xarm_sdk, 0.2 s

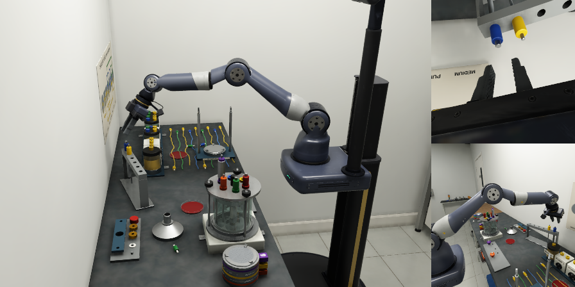R 820 -88 1089, 55 17 -82, -29 96 0, 30. Base. Camera 673 1534 1713, -12 -91 -39, -99 13 0
arm.set_servo_cartesian([820.2, -87.6, 1089.0, -179.8, 35.3, -162.8])
arm.set_gripper_position(231)
base.move(0.0, 0.0, 0.0)

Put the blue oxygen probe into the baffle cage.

arm.set_servo_cartesian([820.6, -88.0, 1084.9, -179.9, 35.3, -162.8])
base.move(0.0, 0.1, 0.0)
